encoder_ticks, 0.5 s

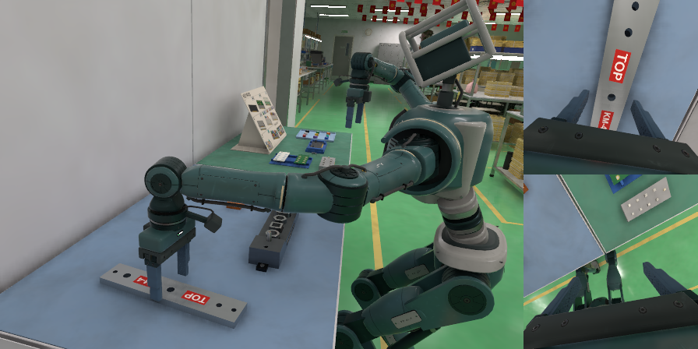R joints 128 50 -92 121 -54 101 -107, 317 -178 227, 0 0 -100, 0 -100 0, 110. L joints 79 78 -73 52 -96 93 -18, 392 682 33, -1 1 -100, -15 99 1, 75. Torso joints 261. Base. Camera -30 1109 458, 46 -83 -33, -86 -50 5
3509,2620,1002,3422,1429,3192,836,110,2945,2932,1219,2635,951,3111,1840,75,261,0,0,2048

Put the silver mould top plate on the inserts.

3509,2620,1002,3422,1429,3192,836,110,2922,2926,1214,2625,963,3091,1837,35,261,0,0,2048
